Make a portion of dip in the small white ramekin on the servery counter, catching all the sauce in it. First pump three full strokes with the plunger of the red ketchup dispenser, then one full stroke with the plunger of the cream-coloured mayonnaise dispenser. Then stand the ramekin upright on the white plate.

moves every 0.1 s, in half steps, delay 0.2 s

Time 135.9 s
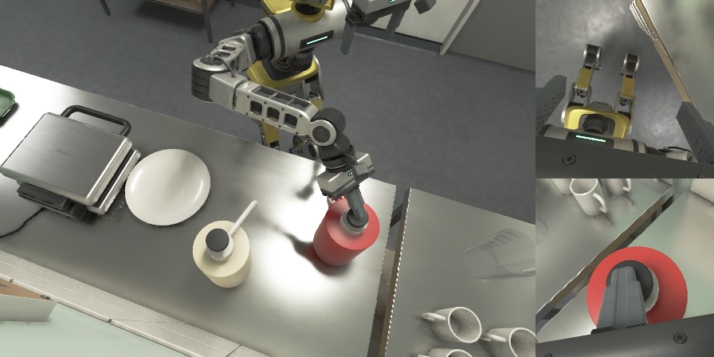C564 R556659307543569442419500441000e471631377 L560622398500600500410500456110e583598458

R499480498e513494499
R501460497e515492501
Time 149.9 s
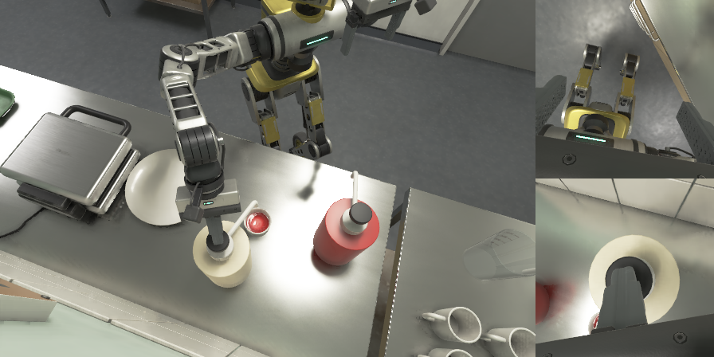C564 R479653292509586450402500482000e453629385 L560622397500600500410500456110e583598458

R534520594500500500540e432516541
R538528599500500500540
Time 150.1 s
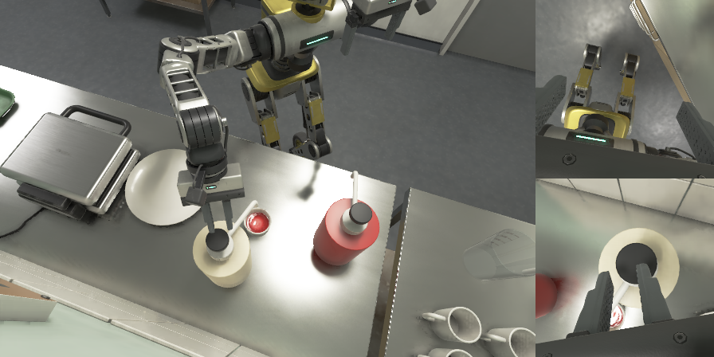C564 R482648299509587451402500482039e451626388 L560622397500600500410500456110e583598458

R540540598502500499532
R538552592
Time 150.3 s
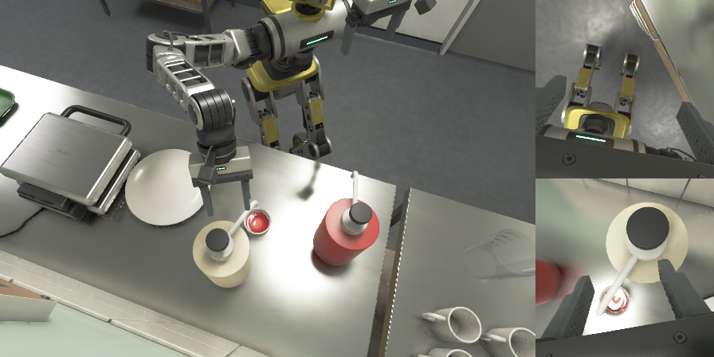C564 R484649306509587451402500482064e444628392 L560622397500600500410500456110e583598458

R533572575
R530590555
